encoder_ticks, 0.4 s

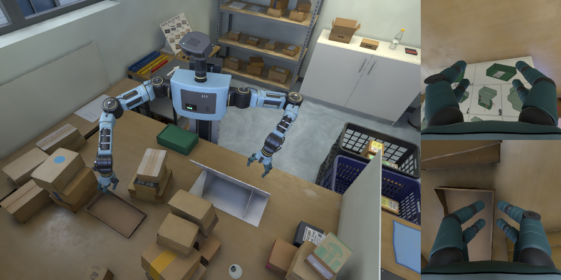R joints 78 53 -97 72 77 -72 -139, 553 -404 72, 7 -17 -98, -95 29 -12, 20, tips 19 -18 131, 19 18 131, -19 18 131, -19 -18 131. L joints 95 103 -104 126 93 -80 -97, 327 373 162, 0 -17 -99, 50 85 -15, 81, tips 19 49 131, 19 -49 131, -19 -49 131, -19 49 131. Torso joints 688. Base. Camera 1153 225 1186, -69 -10 -72, -17 98 3
2935,2649,948,2864,2921,1232,462,20,19,-18,131,19,18,131,-19,18,131,-19,-18,131,3132,3215,866,3486,3106,1143,946,81,19,49,131,19,-49,131,-19,-49,131,-19,49,131,688,0,0,2048

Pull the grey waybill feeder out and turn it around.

3020,2821,951,3169,2920,1171,525,23,19,-20,131,19,20,131,-19,19,131,-19,-20,132,3138,3217,903,3482,3105,1117,1216,112,19,66,131,19,-66,130,-19,-66,131,-19,66,131,687,0,0,2048
